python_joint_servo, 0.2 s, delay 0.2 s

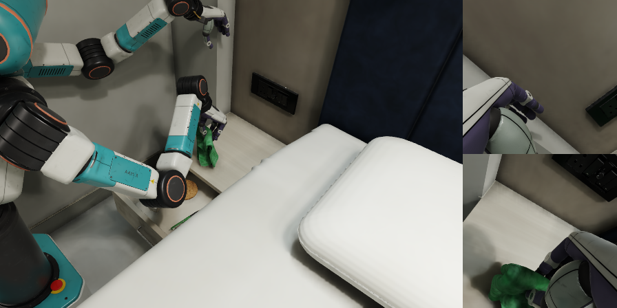R joints 60 13 -31 94 11 -100 45, 672 -103 250, -21 6 -97, 94 -27 -22, 5, tips 15 36 123, 20 56 121, 4 55 123, -13 49 120, -28 51 106. L joints 91 1 -35 77 9 -88 34, 820 0 511, 26 0 -97, -97 0 -26, 60, tips 15 -10 122, 21 -85 123, 4 -85 123, -12 -86 120, -27 -87 105. Torso joints 37. Camera 28 -778 1035, 55 48 -69, 69 -73 4
right.servo_j([1.043, 0.227, -0.535, 1.645, 0.197, -1.750, 0.782])
right.gripper.move(0.005)
right.move_thumb(0.015, 0.036, 0.123)
right.move_index(0.020, 0.056, 0.121)
right.move_middle(0.004, 0.055, 0.123)
right.move_ring(-0.013, 0.049, 0.120)
right.move_little(-0.028, 0.051, 0.106)
left.servo_j([1.594, 0.023, -0.614, 1.340, 0.160, -1.527, 0.590])
left.gripper.move(0.060)
left.move_thumb(0.015, -0.010, 0.122)
left.move_index(0.021, -0.085, 0.123)
left.move_middle(0.004, -0.085, 0.123)
left.move_ring(-0.012, -0.086, 0.120)
left.move_little(-0.027, -0.087, 0.105)
torso.move(0.037)

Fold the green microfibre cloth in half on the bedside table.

right.servo_j([1.071, 0.207, -0.536, 1.458, 0.194, -1.604, 0.746])
right.gripper.move(0.000)
right.move_thumb(0.016, 0.050, 0.117)
right.move_index(0.020, 0.049, 0.119)
right.move_middle(0.004, 0.051, 0.121)
right.move_ring(-0.013, 0.048, 0.119)
right.move_little(-0.028, 0.051, 0.107)
left.move_thumb(0.015, -0.009, 0.122)
left.move_ring(-0.013, -0.086, 0.120)
left.move_little(-0.028, -0.086, 0.105)
